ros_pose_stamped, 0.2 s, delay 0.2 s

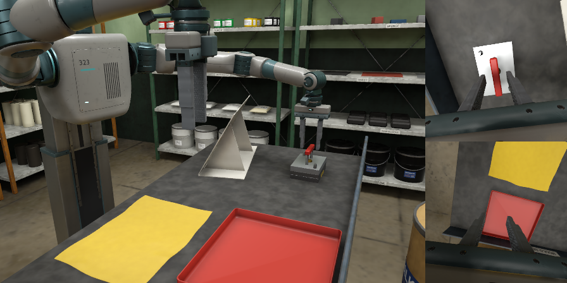R 741 -190 400, 0 0 -100, -33 94 0, 50. L 662 572 123, 1 0 -100, -98 -20 -1, 50. Base. Camera 1184 -670 563, -61 73 -31, 77 63 -2
right_pose: {position: {x: 0.7410, y: -0.1901, z: 0.3996}, orientation: {x: -0.169, y: 0.986, z: -0.001, w: 0.000}}
right_gripper: {position: 0.0500}
left_pose: {position: {x: 0.6619, y: 0.5717, z: 0.1227}, orientation: {x: -0.774, y: 0.634, z: -0.003, w: 0.003}}
left_gripper: {position: 0.0498}
base: {forward: 0.0000, left: 0.0000, turn_left: 0.000}

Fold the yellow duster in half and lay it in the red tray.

right_pose: {position: {x: 0.7182, y: -0.1801, z: 0.3682}, orientation: {x: -0.163, y: 0.987, z: 0.000, w: 0.001}}
left_pose: {position: {x: 0.6394, y: 0.4933, z: 0.1538}, orientation: {x: -0.717, y: 0.697, z: -0.002, w: 0.002}}
